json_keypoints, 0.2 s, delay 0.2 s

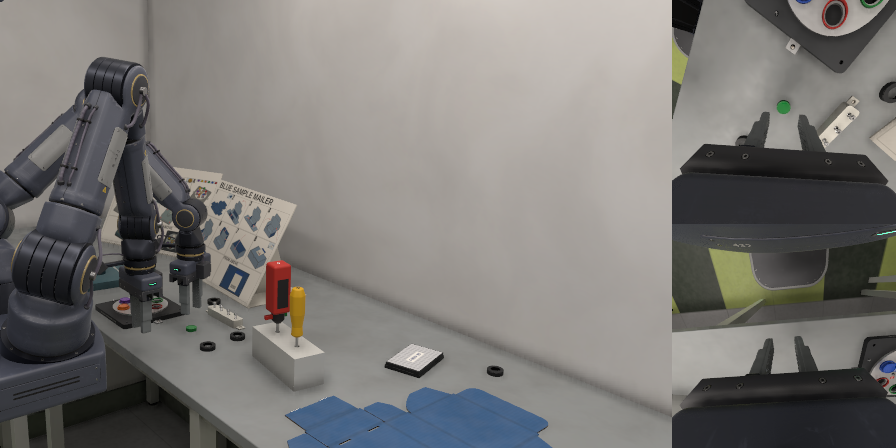R 290 -50 76, 0 0 -100, 0 100 0, 30. L 452 17 62, 0 0 -100, 89 46 0, 41. Base. Camera -340 -1339 651, 66 71 -24, 74 -67 4
{"right": {"points": [290.7, -50.2, 196.4, 290.3, -75.2, 76.5, 290.4, -25.4, 76.4]}, "left": {"points": [451.7, 17.1, 181.9, 478.8, 30.9, 61.9, 424.9, 2.8, 61.9]}, "base": [0.0, 0.0, 0.000]}

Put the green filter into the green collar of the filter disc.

{"right": {"points": [290.0, -50.1, 197.0, 289.8, -75.1, 77.0, 289.9, -25.3, 77.0]}, "left": {"points": [451.3, 17.0, 160.1, 478.4, 30.8, 40.1, 424.5, 2.7, 40.1]}, "base": [0.1, 0.1, 0.000]}
